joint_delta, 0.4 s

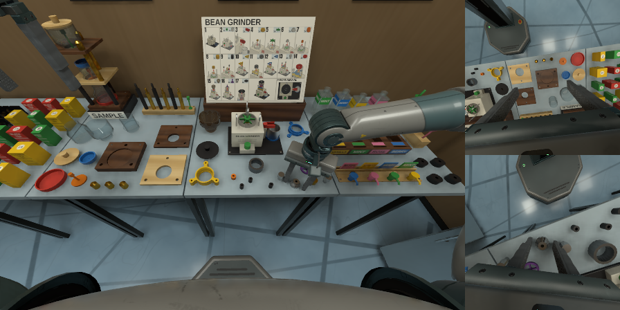R joints 97 50 -112 137 -100 76 -62, 418 -227 13, 0 0 -100, 50 86 0, 54. L joints 130 64 -99 107 -64 111 -134, 478 407 352, 0 0 -100, 0 100 0, 128. Torso joints 675. Base. Camera 130 0 543, 61 -1 -79, -1 -100 0

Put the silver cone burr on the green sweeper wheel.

R499501500499500499498480 B500500500
